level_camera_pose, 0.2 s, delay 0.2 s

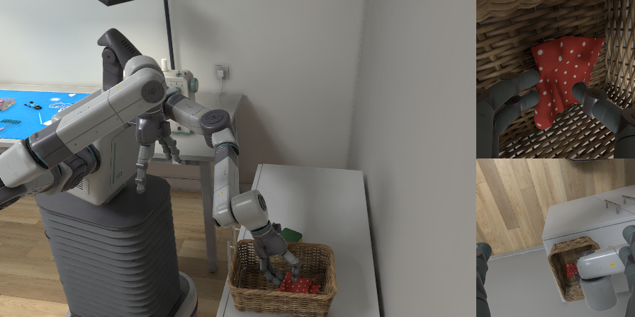R -208 538 874, 0 100 0, 37 0 93, 126, tips 0 -75 146, 12 74 147, -12 74 147. L 106 877 847, 40 89 -20, 81 -45 -38, 32, tips 0 25 145, 12 -24 147, -12 -23 146. Camera 926, -1 51 86, 100 3 0
R448635469500600500537500593126t500500500i500500500m500500500 L527719462540589480581455462032t500500500i500500500m500500500

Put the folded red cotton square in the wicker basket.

L528718461542588477577452458032m500499500
